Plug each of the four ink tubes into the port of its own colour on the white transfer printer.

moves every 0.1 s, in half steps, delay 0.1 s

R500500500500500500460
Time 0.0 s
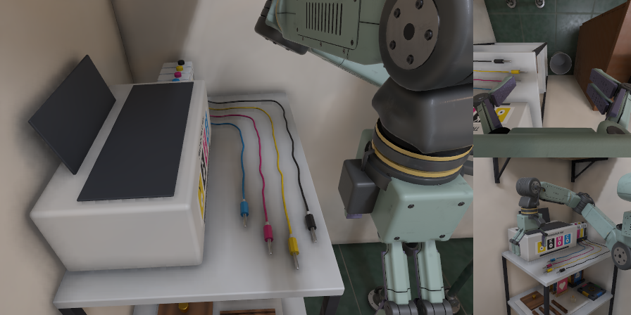C539 R529575298500600500501500400120e518537385

R494500511500508500460
R484502529500518500460
R469508553500534498460
R456516575500550498460
R450522584500560498460
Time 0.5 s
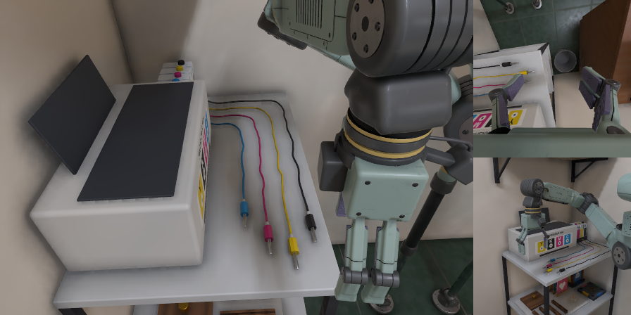C539 R523577309501600499477500403089e521538397

R452526584500562498460
R453528582500562498460
R453532582500562498461
R455534577500562498500
R455536577500562498500
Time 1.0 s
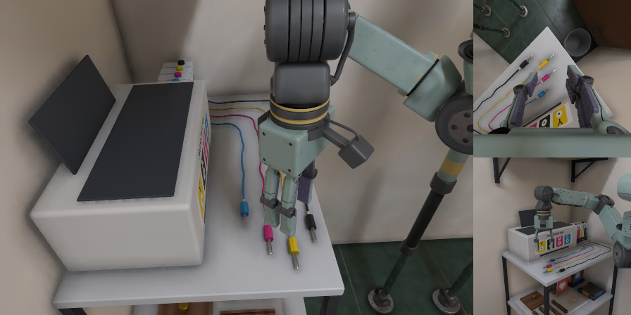C539 R512584329502600498431500427048e529541415

R456538575498562500500
R458542573498562500500
R458546571498562500500
R459548567498562500500e540506541
R466548558500552500500
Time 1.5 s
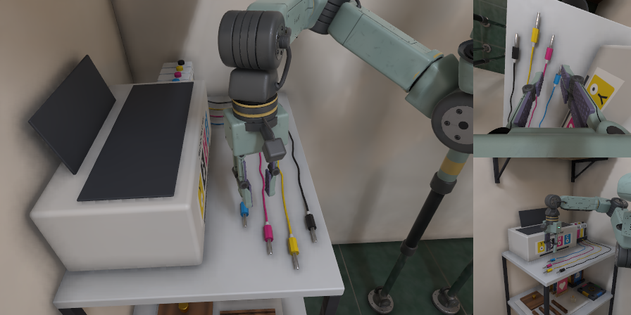C539 R499597351501600494401500484032e542545433

R476542542500534500500
R484534527500520500500
R492526513
R497516507
hold
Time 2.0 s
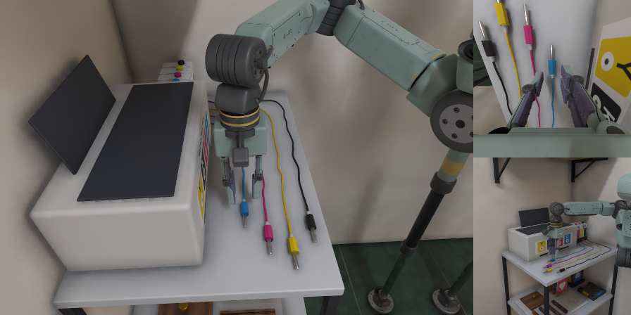C539 R496606357501600494400501501032e545548436

hold
hold
hold
R500512498500498502500
R499526496498498502492
R499530496
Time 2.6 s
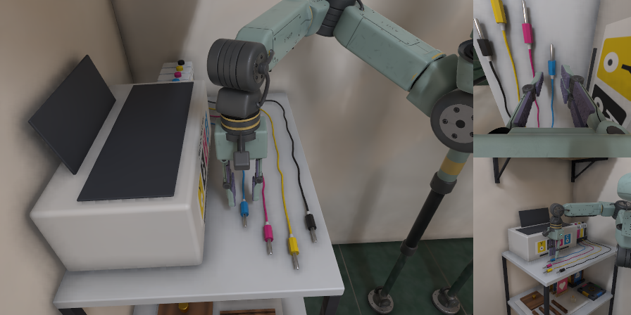C539 R496607357500600494400500500032e545548436

R500526500500498500500
R500518500
R498510500500500500500
R500504500
R500502500
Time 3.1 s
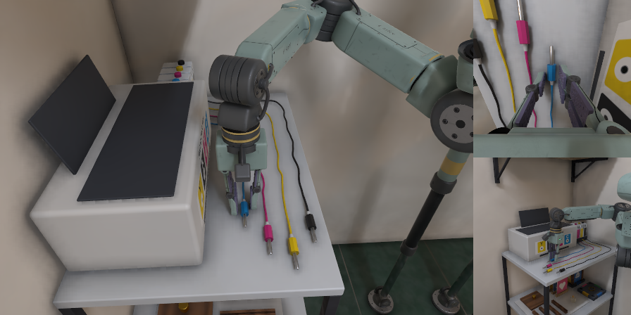C539 R495613357500600494400500499024e544551437

R500500500500500500476
hold
hold
hold
hold
